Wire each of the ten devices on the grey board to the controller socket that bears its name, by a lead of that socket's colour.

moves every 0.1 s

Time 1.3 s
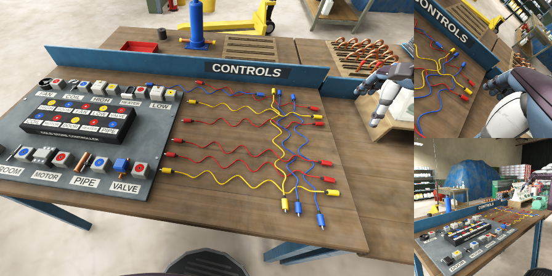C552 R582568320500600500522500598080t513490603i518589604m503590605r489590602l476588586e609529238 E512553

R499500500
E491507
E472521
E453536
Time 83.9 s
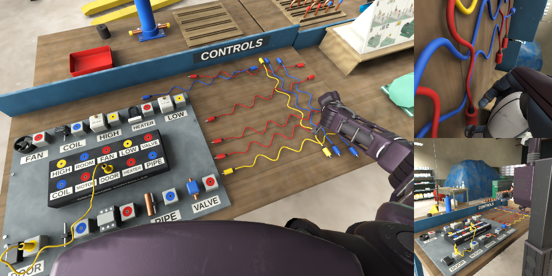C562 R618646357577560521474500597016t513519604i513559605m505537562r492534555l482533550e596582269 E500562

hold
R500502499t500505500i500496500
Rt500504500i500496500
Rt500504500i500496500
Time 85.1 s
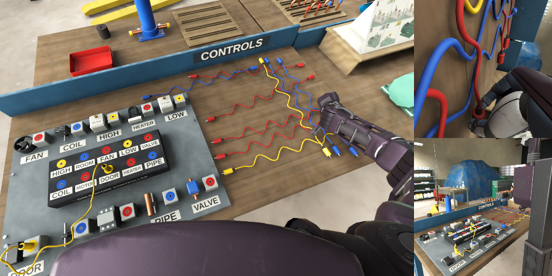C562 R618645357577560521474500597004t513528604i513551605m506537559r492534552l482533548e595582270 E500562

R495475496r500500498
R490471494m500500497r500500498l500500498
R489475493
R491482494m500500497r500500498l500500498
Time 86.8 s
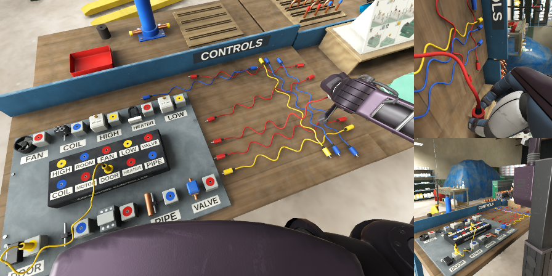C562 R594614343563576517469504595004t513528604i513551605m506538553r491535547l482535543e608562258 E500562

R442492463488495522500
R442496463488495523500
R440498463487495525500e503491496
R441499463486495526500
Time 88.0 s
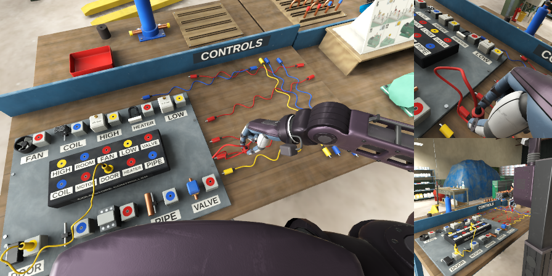C562 R520613297469591473442505581004t513528604i513551605m506538553r491535547l482535543e607567260 E500562

R451521470491497516500
R458527475493497513500
R470530482495498509500
R479530487497499505500
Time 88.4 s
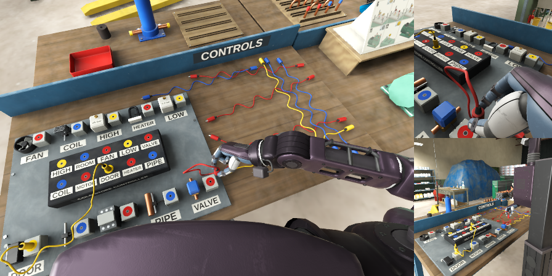C562 R503623287454580462438502578004t513528604i513551605m506538553r491535547l482535543e600581262 E500562

R488523493499500502500
R494514496e496507500
R498506498
R499502500
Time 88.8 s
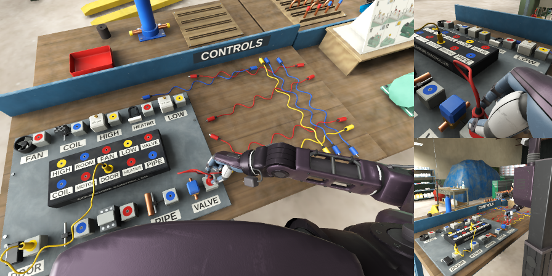C562 R500629284453579461438501578004t513528604i513551605m506538553r491535547l482535543e598586262 E500562

hold
hold
hold
hold
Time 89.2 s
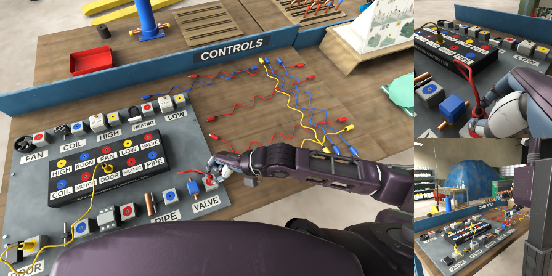C562 R500630285453579461438501578004t513528604i513551605m506538553r491535547l482535543e598586262 E500562

hold
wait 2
R499502500501500500500
R499503500
R499504500501500501500
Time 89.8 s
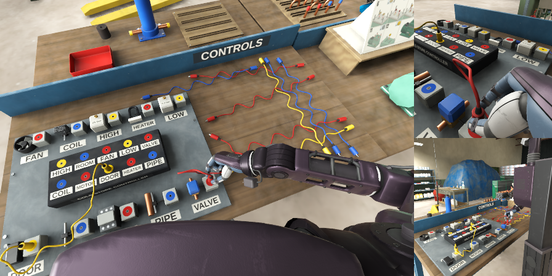C562 R500630285453579462438500578004t513528604i513551605m506538553r491535547l482535543e598586261 E500562

R499503500
R499503500
R499503500
R499503500
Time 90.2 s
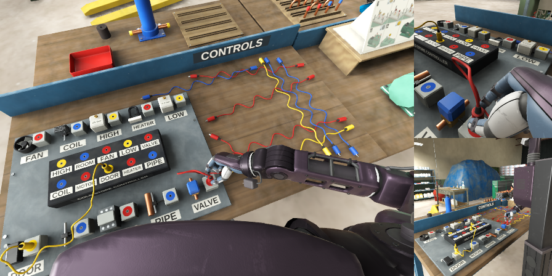C562 R500632285452579462438499578004t514528604i513551605m506538553r491535547l482535543e597586261 E500562

R499503500
hold
hold
R500502500t499511497r500501500
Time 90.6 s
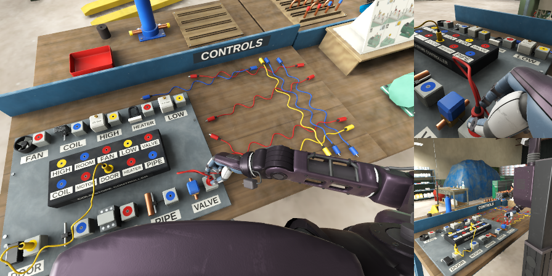C562 R499632285452579462438499578004t514528604i513551605m506538553r491535547l482535543e597587261 E500562

hold
R500502500501500500500t499513496i502487496
Rt500520492i503481492
R500502500501500500500t500521491i503480491
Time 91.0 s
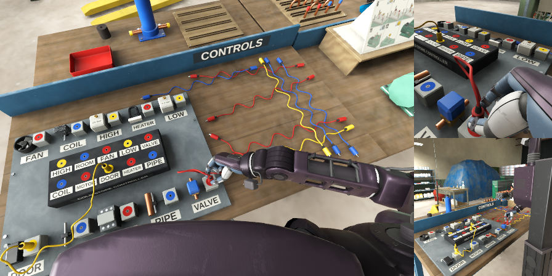C562 R500632285451579463438498578003t514529604i513551605m506538553r491536547l482535543e598586261 E500562

R500503500501500500500t500522491i504479491
R500503500
R500503500501500501500
R500505500
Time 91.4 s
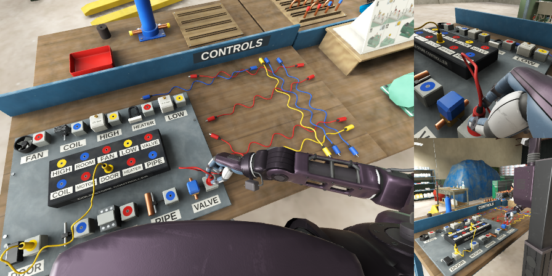C562 R500632285450579464438496578003t514529604i513551605m506538553r491536547l482535543e598586260 E500562

hold
hold
hold
hold
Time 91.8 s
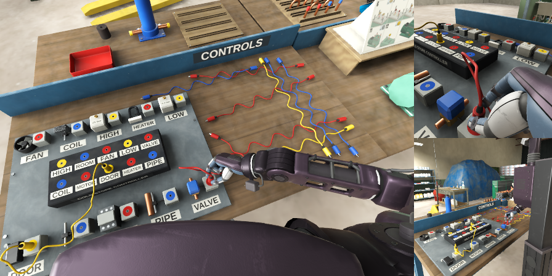C562 R500633285450579464438496578003t514529604i513551605m506538553r491536547l482535543e598586260 E500562

hold
hold
hold
hold
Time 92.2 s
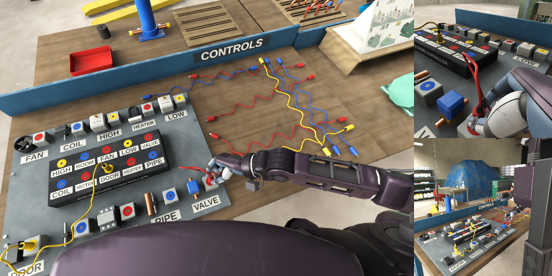C562 R500633285450579464438496578003t514529604i513551605m506538553r491536547l482535543e598586260 E500562

Rt499520492
R499501500t500510497i502490497
R499499500500500500500t500499500i500501500
Rt500498500i500502500
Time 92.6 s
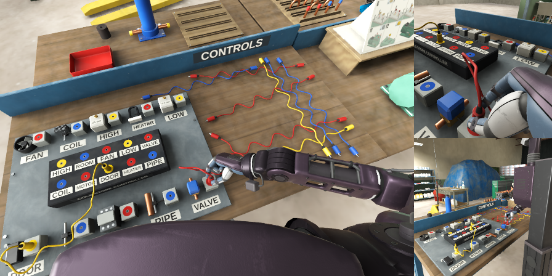C562 R500632285450579464438496578005t514527604i513552605m506538553r491536547l482535543e598586260 E500562

R500499501t500496500i500504500
R502494503499500498500
R504489505497500497500i500502500
R503491504t500498500m500499503r500499503l500499503
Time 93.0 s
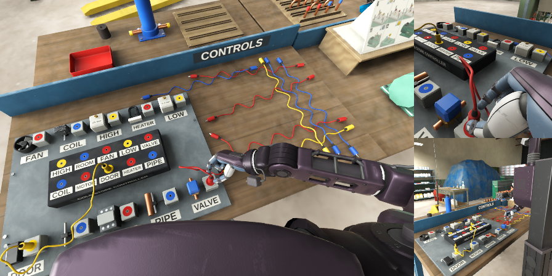C562 R501629286452579462438499578010t514524604i513556605m506538553r491536547l482535543e599584261 E500562

Rt499498500m500498506
Rm500498506r500498506l500499505
R499500500i500501500r500500503l500499503
R498500500t499499500m500499503r500500503l500500502
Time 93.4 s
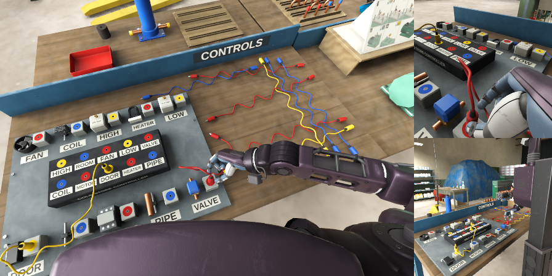C562 R501629286452579462438500578011t513523604i513556605m506536559r491535552l482533548e599584262 E500562

R496499499m500500502r500500502l500500501
R493499497l501500501
Rm500501501
Rm500501501r500500501l501500501
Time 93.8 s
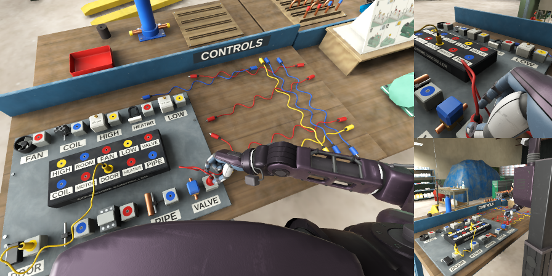C562 R500629286452579462438499578012t513522604i513557605m506536561r492534554l482533549e598585262 E500562

Rl500500501
Rt500504500i500496500m499501501r500499501l500499501
Rr500499501
Rt500504500i500496500
Rt500504500i500496500m500500501
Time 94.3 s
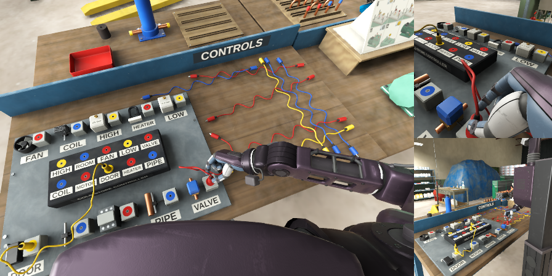C562 R500629286452579462438500578006t513526604i513553605m505537562r492534555l482532550e598585262 E500562

Rt500504500i500496500
Ri500495500
Rt499504500i500495500
Rt499504500i500495500
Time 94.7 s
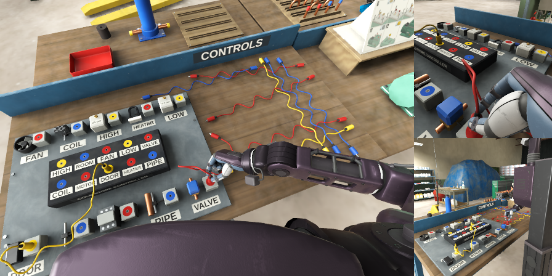C562 R500629286452579462438499578001t513529605i513549606m505537563r492534555l482532550e598585262 E500562

Rt500503499i501496499m500500499
R499500499t500505498i501495498m500500497r500500498l501501498
R498501499t500507498i501494498
R497502498t500508498i501492498m500500497r500500497
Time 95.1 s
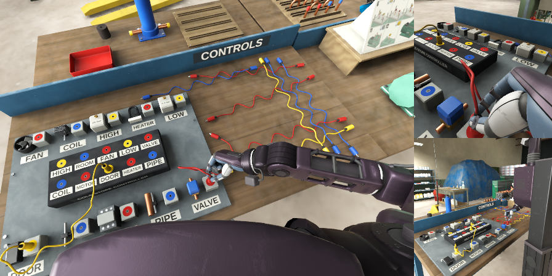C562 R500629285452579462438499578000t513531604i514547605m505537560r492534554l483533548e598585262 E500562

Rt500506499i501494499m500500497l500500498
R498502499499500499500i501493498r500500498l500500498
Rt499507498i501492497m500500497r500500498
Rt499509497i501491496r500500498l500500498
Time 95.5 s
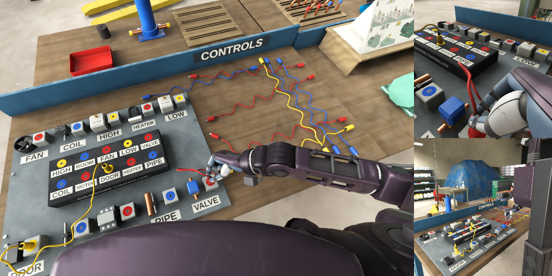C562 R499629285452579462438500578000t513531605i514547606m505537557r492533551l482533546e598586262 E500562

Rt500510497i502491497m500500497r500500498
R499504500t500512496i502489496r500501498l500501498
R500506500m500500498r500501498
R501508500t499511496m500501498
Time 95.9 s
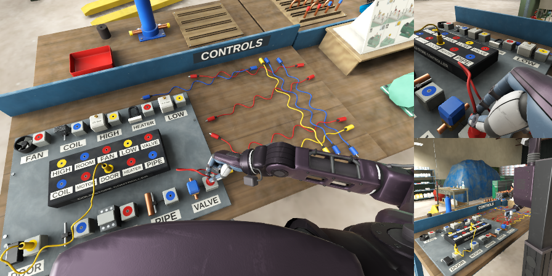C562 R499629285452579462438500578000t515531605i514547606m505537554r492534549l482534544e598586262 E500562

R501510499r500501498l500501499
R501511499
R501510499500500499500
hold
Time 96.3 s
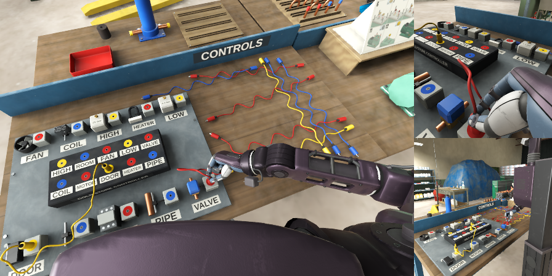C562 R500631285452579462438499578000t515531604i514546605m505538553r492535547l482535543e598586262 E500562

hold
hold
Rt499511496r499501499
R499504499t500506498i501495498r500501500
R499500500t500501500i500500501r500499500
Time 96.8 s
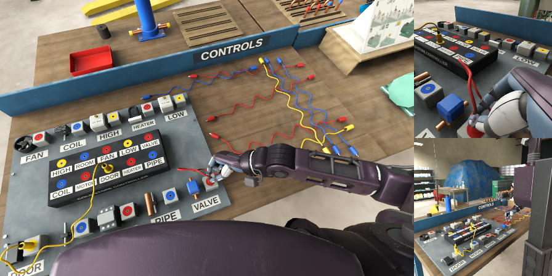C562 R500630285452579462438500578000t515531604i514547606m505538553r492536547l482535543e598586262 E500562

R499498500500500500500t500498500i500502500r500499500
Rt500496500i499504500
R498499500t500490499i499511498m500499502r500500502l500500501
Rt499488500i499515497m500499505r500500503l500500503
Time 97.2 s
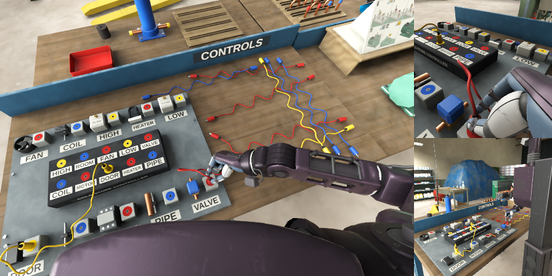C562 R500630285452579462438499578007t515525604i514552607m505537554r492535548l482535544e598586262 E500562

Rt498492500i499512497m500498506r500499503l500498504
Ri499505499m500500504r500499505l500499502
Rt499500500i499500501m500500505l501498503
R502495502r500500503
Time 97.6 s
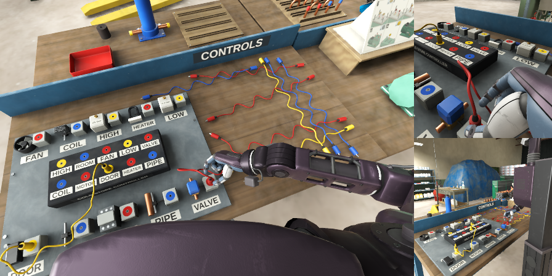C562 R500630285452579462438499578016t513519604i513560605m505536560r492533553l482533547e598586262 E500562

R507487505m500500502r500500502l501499502
R512479512m500500501l500500502
R516473520502500501500r500500501
R517471525510499503500r500500501
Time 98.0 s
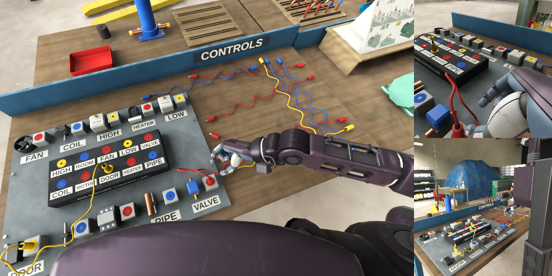C562 R505620291451579464438497578016t513519604i512560605m505536562r492533555l482533550e601578263 E500562

R514475525522498507500
R511480522531497508500
R509485520534496506500
R507489520535494502500
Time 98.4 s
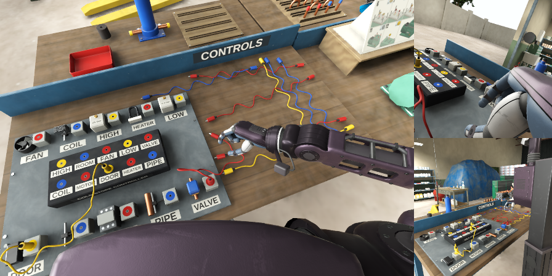C562 R510613302445583497435459565016t513519604i512560605m505536562r492533555l482533550e606571258 E500562

R505493521534492499500
R504495521533490497500
R503497521533488494500
R502499520532486492500
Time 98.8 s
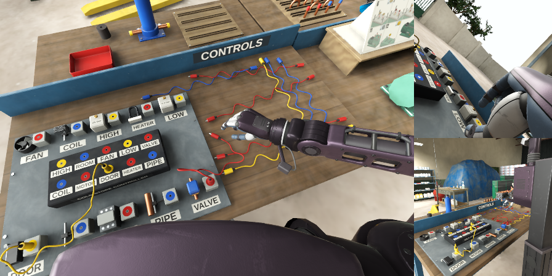C562 R512611312448580529425441529016t513519604i512560605m505536562r492533555l482533550e606565262 E500562

R500501519530484490500
R500504518528482489500
R499508516527481488500
R498512514526479488500
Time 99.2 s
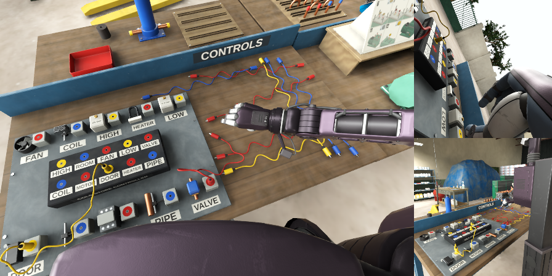C562 R513613320450573547414451484016t513519604i512560605m505536562r492533555l482533550e602555274 E500562

R497516512525478489500
R497518510524476489500
R497520507522475490500
R496521505520473490500e480503522
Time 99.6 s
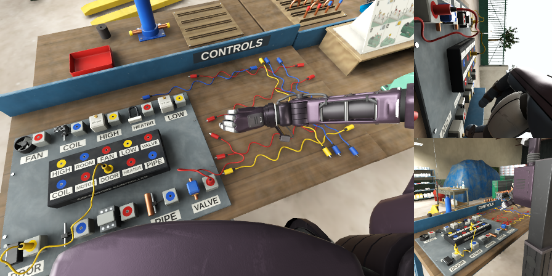C562 R512620324442564551422475442016t513519604i512560605m505536562r492533555l482533550e595552285 E500562

R495523504519472491500e480507520
R495526502516473492500e479511519
R494528501513475494500e478517517
R493525500508482496500
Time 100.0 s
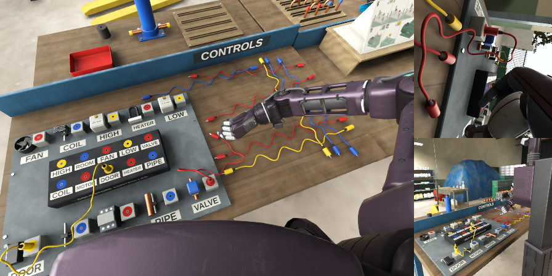C562 R510631324431560540448498415016t513519604i512560605m505536562r492533555l482533550e586558293 E500562

R494522499
R496514498501498499500
R498506498
hold
hold
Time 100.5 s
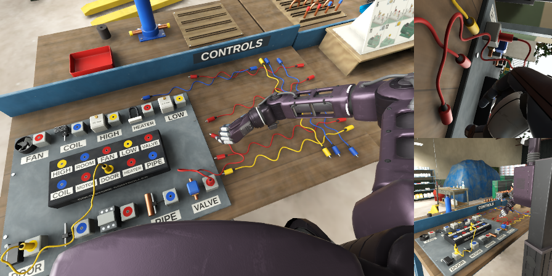C562 R508636324430560538452500412016t513519604i512560605m505536562r492533555l482533550e582562295 E500562

hold
R498508502
R497516504
R496521504501499500500
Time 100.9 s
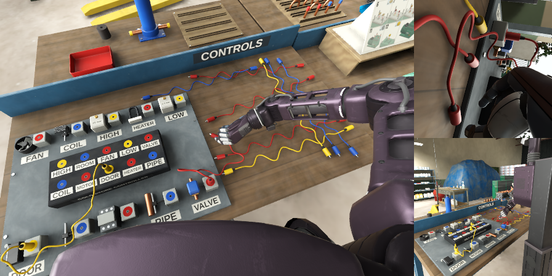C562 R508641325430560538452499412016t513519604i512560605m505536562r492533555l482533550e581565296 E500562

R495520504
R495518503
R496515502500500499500
R497508500
